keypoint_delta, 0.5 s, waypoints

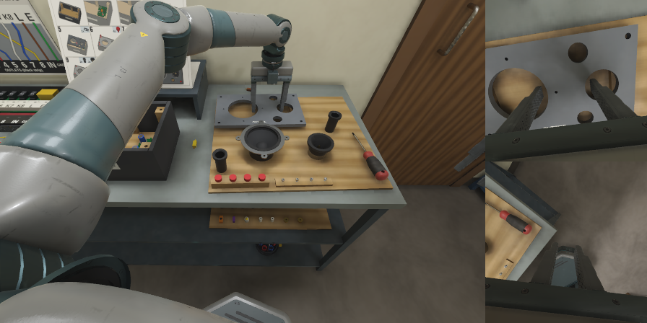R 461 343 260, 0 100 0, 50 0 -86, 32. L 91 487 667, 0 100 0, 100 0 2, 92. Base. Camera 1322, 0 77 64, 100 0 0

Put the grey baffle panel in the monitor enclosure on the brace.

R500500500 L499500501459500499539500501
